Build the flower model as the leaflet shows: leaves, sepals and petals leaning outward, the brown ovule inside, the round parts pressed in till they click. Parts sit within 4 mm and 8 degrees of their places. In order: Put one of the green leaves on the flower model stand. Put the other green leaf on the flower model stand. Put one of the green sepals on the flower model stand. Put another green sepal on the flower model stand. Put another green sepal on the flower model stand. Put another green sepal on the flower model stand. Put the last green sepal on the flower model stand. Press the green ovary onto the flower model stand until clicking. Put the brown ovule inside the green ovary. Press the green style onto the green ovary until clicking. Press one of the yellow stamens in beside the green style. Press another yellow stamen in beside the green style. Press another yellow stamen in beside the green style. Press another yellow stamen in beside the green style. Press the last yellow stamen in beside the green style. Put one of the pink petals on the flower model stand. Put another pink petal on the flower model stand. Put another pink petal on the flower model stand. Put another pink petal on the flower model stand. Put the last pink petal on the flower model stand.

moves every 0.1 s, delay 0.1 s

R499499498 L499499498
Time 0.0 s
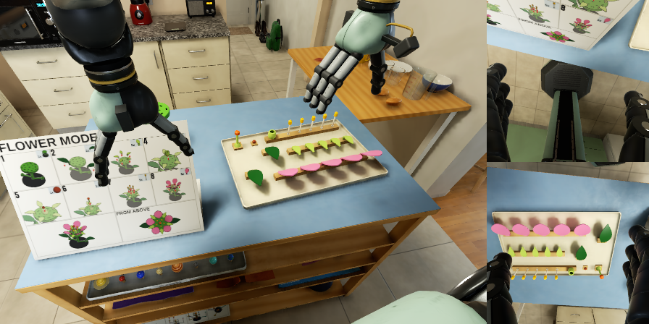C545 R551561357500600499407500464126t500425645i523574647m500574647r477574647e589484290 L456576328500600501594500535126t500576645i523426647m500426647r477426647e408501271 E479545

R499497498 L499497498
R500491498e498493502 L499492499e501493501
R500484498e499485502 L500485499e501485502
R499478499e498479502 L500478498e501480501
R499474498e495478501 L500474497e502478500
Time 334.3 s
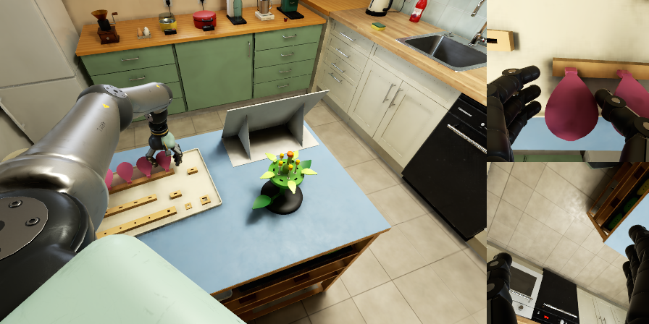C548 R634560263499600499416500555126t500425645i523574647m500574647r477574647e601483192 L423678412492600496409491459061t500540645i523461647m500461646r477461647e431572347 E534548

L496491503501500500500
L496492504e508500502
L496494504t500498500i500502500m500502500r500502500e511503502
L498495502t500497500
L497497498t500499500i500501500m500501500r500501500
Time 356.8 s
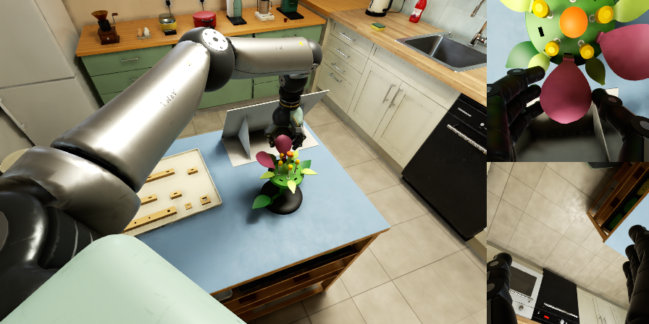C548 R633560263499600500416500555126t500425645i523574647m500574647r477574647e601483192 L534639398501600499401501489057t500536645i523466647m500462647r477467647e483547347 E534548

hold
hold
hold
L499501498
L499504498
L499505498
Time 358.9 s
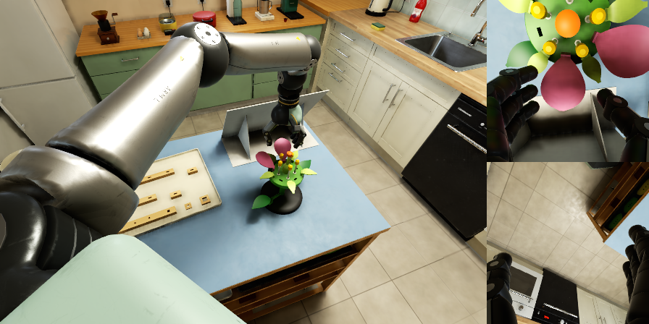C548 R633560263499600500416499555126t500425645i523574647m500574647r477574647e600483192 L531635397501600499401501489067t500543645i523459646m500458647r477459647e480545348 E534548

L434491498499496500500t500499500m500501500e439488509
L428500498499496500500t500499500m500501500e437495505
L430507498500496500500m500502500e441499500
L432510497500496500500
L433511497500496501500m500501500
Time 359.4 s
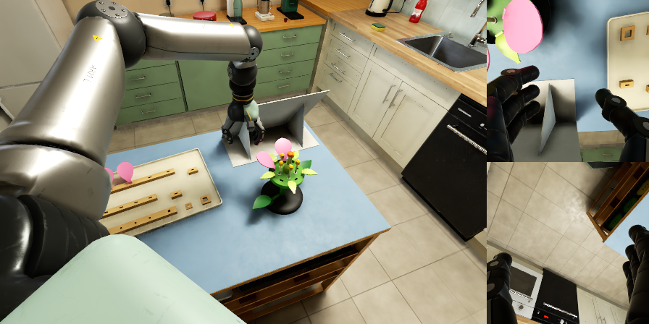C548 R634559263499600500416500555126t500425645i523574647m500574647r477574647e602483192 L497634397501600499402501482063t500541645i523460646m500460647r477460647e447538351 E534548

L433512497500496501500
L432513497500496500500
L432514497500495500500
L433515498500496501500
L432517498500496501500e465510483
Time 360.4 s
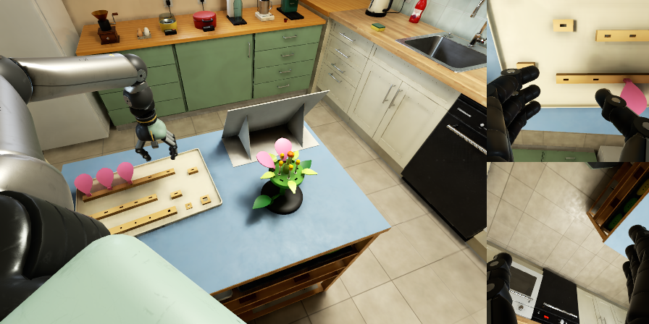C548 R634560263499600500416500555126t500425645i523574647m500574647r477574647e602483193 L424652396501600499406500467062t500541645i523460646m500461647r477460647e400550334 E534548

L437521497501496501500
L444522498501496500500
L451522497500497500500
L465520498500498501500
L480516499501499501500e505510503
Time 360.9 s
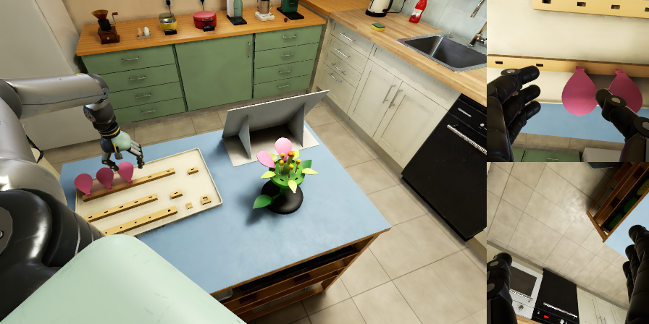C548 R634559263499600500416500555126t500425645i523574647m500574647r477574647e602483193 L393665396501600499408500460062t500541645i523460646m500461647r477461647e395556330 E534548

L490509498e502508501
hold
L501499499
hold
L501501499500499501500
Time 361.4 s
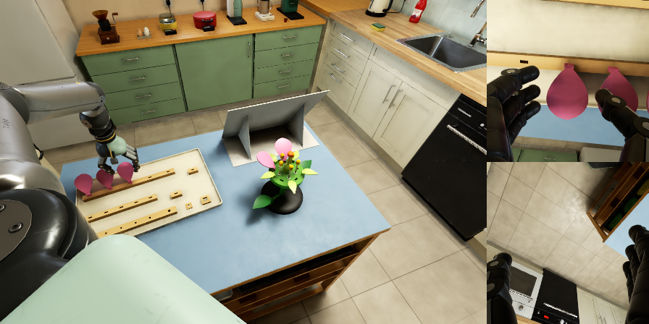C548 R634560263499600500416500555126t500425645i523574647m500574647r477574647e602483193 L389669396500600500408500460062t500541645i523460646m500461647r477461647e395559331 E534548

L501512500498499504500
L501524502497499507500
L501523503498500506500
L499514503
L501504502
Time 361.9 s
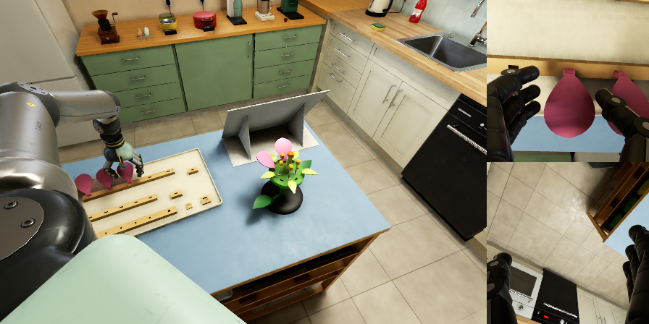C548 R634560263499600500416500555126t500425645i523574647m500574647r477574647e602483193 L389678397492600496409492459062t500541645i523460646m500461647r477461647e403564336 E534548

L502498502
L500494503
L497492503
L497492504
L497493505t500498500i500502500m500502500r500502500
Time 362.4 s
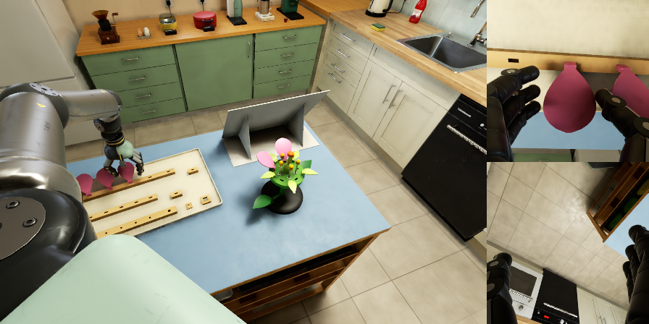C548 R634560263499600500416500555126t500425645i523574647m500574647r477574647e602483193 L389677400492600497409492459062t500541645i523460646m500461647r477461647e406565338 E534548

L496495502i500501500m500501500r500501500
L496497499t500494499i500503500m500503500r500503500
L498498497t500499500i500501500m500501500r500501500
Lt500496500i500503500m500503500r500503500
Lt500501500i500501500m500501500r500501500
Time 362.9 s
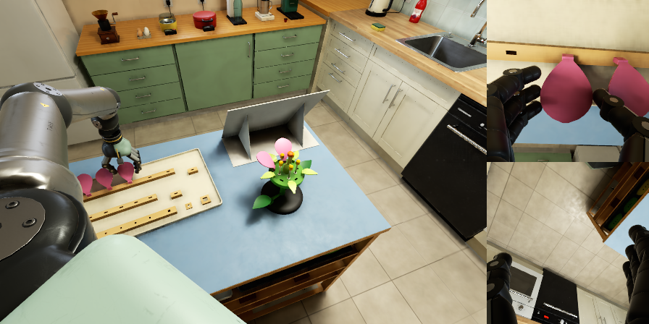C548 R634560263499600500416500555126t500425645i523574647m500574647r477574647e602483193 L387675401492600497409492459058t500538645i523462647m500462647r477462647e407566338 E534548

Lt500500499i500501500r500501500
Lt500498500
Lt500494500i500502500m500503500r500503500
Lt500493500i500503500
L500498498m500504500
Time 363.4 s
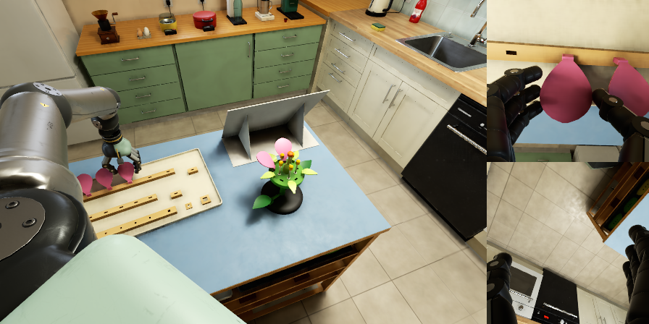C548 R634560263499600500416500555126t500425645i523574647m500574647r477574647e602483193 L387675400492600497409492459056t500536645i523464647m500462647r477465647e407566338 E534548

L501494498t500495499i500503500m500506499r500503500
L501490499t500496499m500506499
L501485499t500497500i500501500m500505500r500501500
L502483499t500498500
L502488498i500499500m500504500r500499500
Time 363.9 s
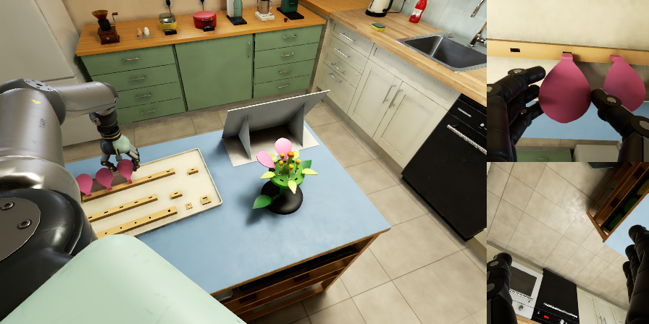C548 R634560263499600500416500555126t500425645i523574647m500574647r477574647e602483193 L387671401492600497409492459056t500535645i523467647m500461647r477467647e406563338 E534548

Lt500499500
L500498499
Lr500499500
L502497499
L509489498500502500500
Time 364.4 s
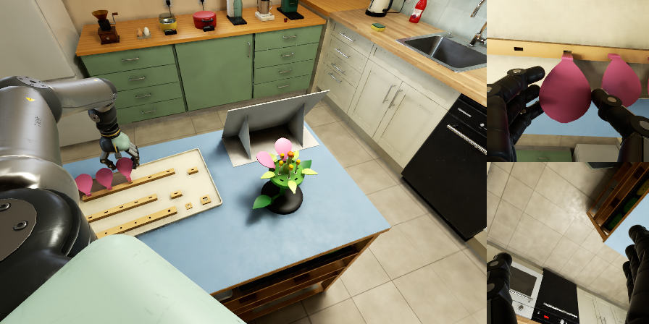C548 R634560263499600500416500555126t500425645i523574647m500574647r477574647e602483193 L388669401492600497409492459057t500536645i523466647m500461647r477467647e405562337 E534548

L519480497500505499500i500499500
L536475495500510499500
L550473494500513499500
L558473494499515499500
L561475494499517499500
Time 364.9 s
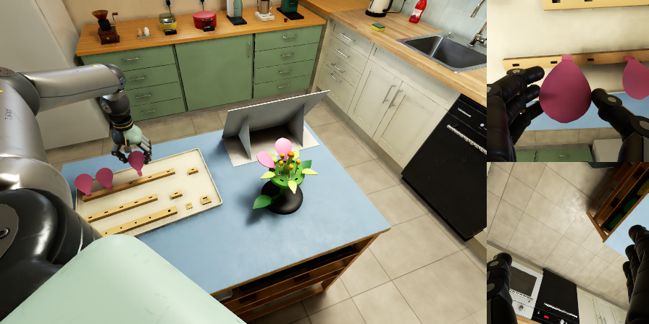C548 R634560263499600500416500555126t500425645i523574647m500574647r477574647e602483193 L406658400493600498404493474057t500536645i523466647m500461647r477466647e400556334 E534548

L562476495499517499500e512488508
L563476495499517499500e516487512
L562476494499517499500e521489514
L562476494499517499500e524489515
L562476494499517499500e528487516
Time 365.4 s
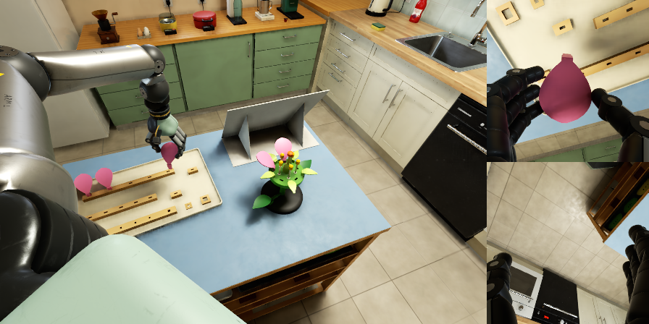C548 R634560263499600500416500555126t500425645i523574647m500574647r477574647e602483193 L439645397494600499400494507057t500536645i523466647m500461647r477466647e405550338 E534548

L562476494499517499500e532484516
L563475494499517499500e537481516
L562476494499517499500e543476515
L563476495499517499500e546477513
L561476495499517499500e547483511
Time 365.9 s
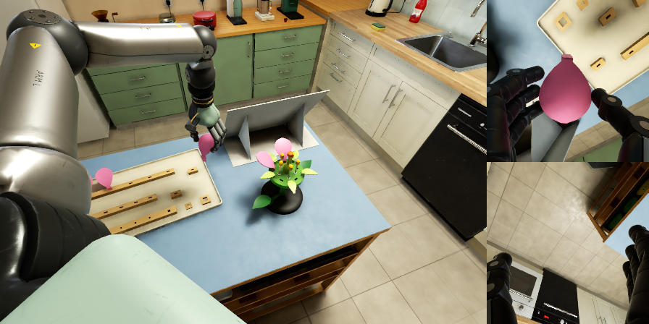C548 R634560263499600500416500555126t500425645i523574647m500574647r477574647e601483193 L473632394495600500408495539057t500536645i523466647m500462647r477466647e423540346 E534548

L563475494499517498500e550479507
L562476494499517499500e554477503
L562475495499517499500
L562476495499517499500
L563477495499517499500e563488493
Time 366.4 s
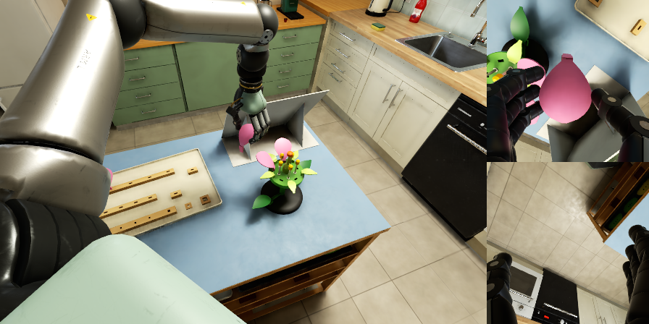C548 R633560263499600500416500555126t500425645i523574647m500574647r477574647e601483193 L507619392496600499425498566057t500536645i523466647m500462647r477466647e449529349 E534548

L562479494499517499500e567487487
L564483495500518499500e571495482
L564492494500518499500e574507478
L557512494500516499500
L548530496500513499500
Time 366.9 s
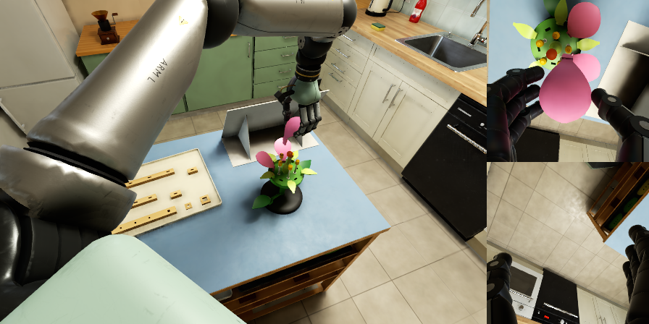C548 R633560263499600500416500555126t500425645i523574647m500574647r477574647e601483193 L542612389497600499451500587057t500536645i523466647m500462647r477466647e485526342 E534548

L530542497500509500500
L513544498500505500500
L502540499
L497530500501500499500
L497516499
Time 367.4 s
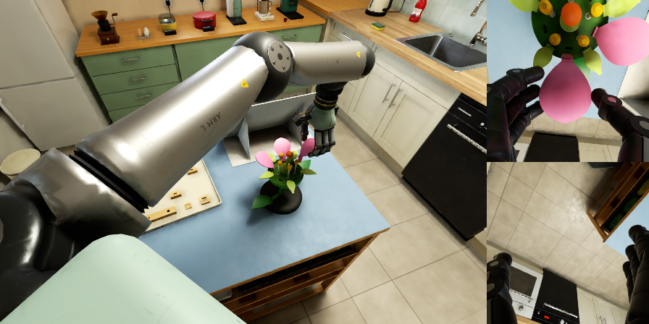C548 R633560263499600500416500555126t500425645i523574647m500574647r477574647e600483192 L554634388496600498462500592057t500536645i523466647m500462647r477466647e504544335 E534548

hold
hold
hold
L495503497501498501500
L493506497502497501500
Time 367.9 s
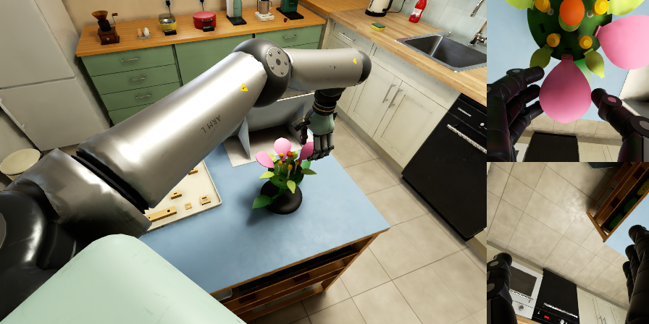C548 R633560263499600500416499555126t500425645i523574647m500574647r477574647e601483193 L554636389496600499461499592057t500536645i523466647m500462647r477466647e504546335 E534548

L494505497502498501500
L496502498
L498501498
L498502498
L497504498
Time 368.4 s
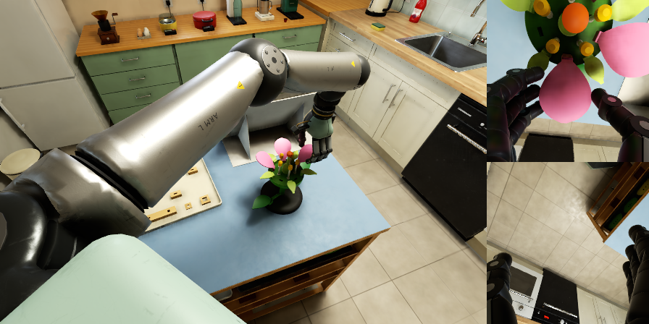C548 R633560263499600500416500555126t500425645i523574647m500574647r477574647e601483192 L553639388495600501459497591057t500536645i523466647m500462647r477466647e503547336 E534548

L497505498
L497503499
hold
hold
hold
L497502498
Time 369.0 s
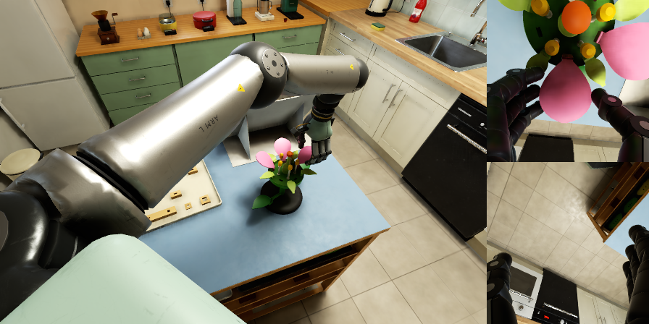C548 R633560263499600500416500555126t500425645i523574647m500574647r477574647e601483192 L553641388495600501459497591057t500536645i523466647m500462647r477466647e503548336 E534548

L497504498
L497504498
L497503498t500499500m500502500
Lm500501500
Lt500501500m500499500
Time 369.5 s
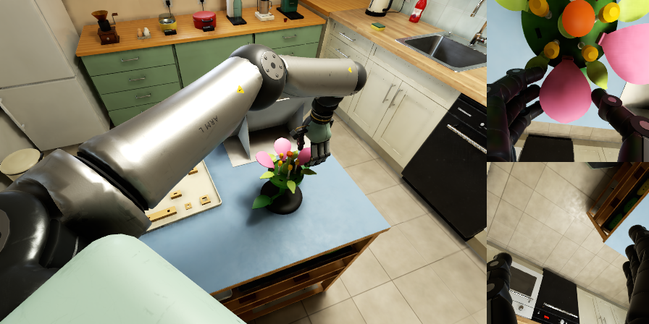C548 R633560263499600500416500555126t500425645i523574647m500574647r477574647e601483192 L553643388495600501459497591057t500536645i523466647m500461647r477466647e503549336 E534548

Li500499500r500499500
Lt500501500i500498500m500499500r500498500
Lt500502500m500499500
Lt500504500i500496500m500497500r500496500
Lt500507500i500494500m500494500r500493500
Lm500496500
Lt500504500
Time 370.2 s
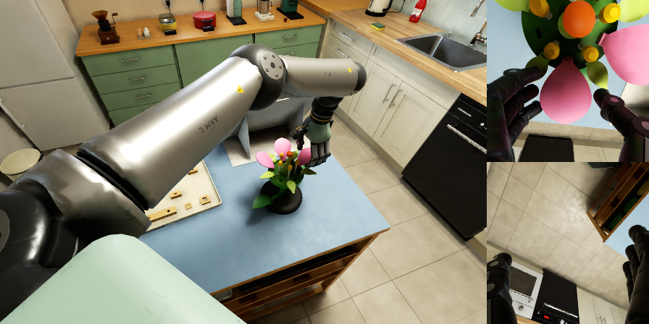C548 R633560263499600500416500555126t500425645i523574647m500574647r477574647e601483192 L553643388495600501459497591065t500540645i523462647m500458647r477462647e503549337 E534548

L498497499i500498500m500501499
L497485499m500502499
L494470499500499500500t500499500i500502500m500501500r500502500
L482459499500496500500t500497500m500503500
L467454499500492500500t500498500i500501500m500501500r500501500
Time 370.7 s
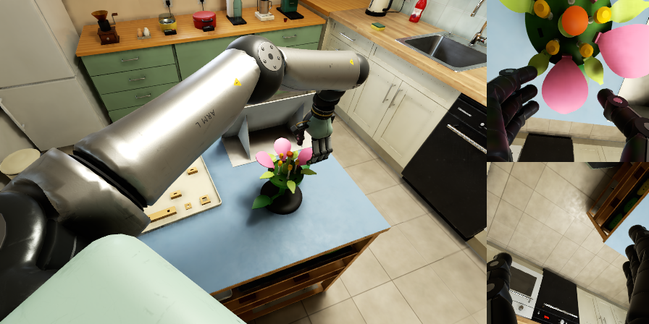C548 R633560263499600500416500555126t500425645i523574647m500574647r477574647e601483192 L552636388495600501459497591068t500544645i523459647m500457647r477459647e501544337 E534548

L449465499499488499500t500494499i500503500m500504500r500503500
L435479499499485499500t500499500i500501500m500502500r500501500
L430493499499484500500t500497500i500502500m500502500r500502500
L429500499500483500500t500501500i500499500r500500499
L431506499500483500500i500499500r500499500
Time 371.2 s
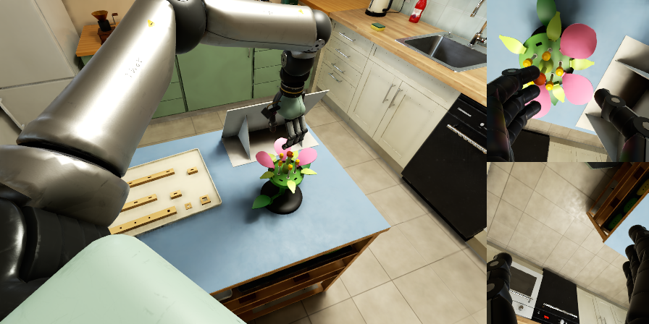C548 R633560263499600500416500555126t500425645i523574647m500574647r477574647e601483193 L526621388496600500439497579062t500540645i523461647m500460647r477461647e469530348 E534548

L432509499499483500500i500499500r500499500
L432511498499483500500i500501500e442507497
L432513498500483500500i500501500e444508493
L434515498500484500500e447512490
L433517499500484500500e449515487
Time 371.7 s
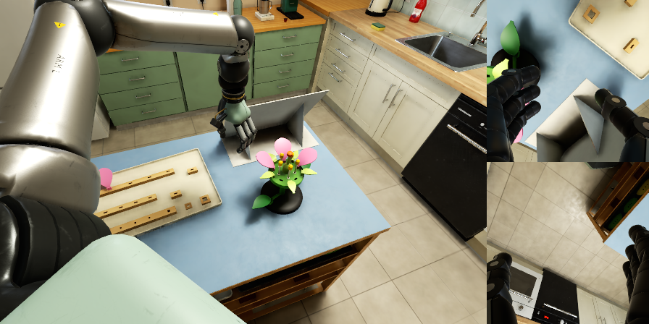C548 R633560263499600500416499555126t500425645i523574647m500574647r477574647e601483193 L489627388497600499417498556062t500541645i523461647m500461647r477461646e433533348 E534548

L433518499500484500500e452516484
L433519499500483500500e456517482
L436519498500484500500e461516481
L436520498501484500500
L436520498501484500500
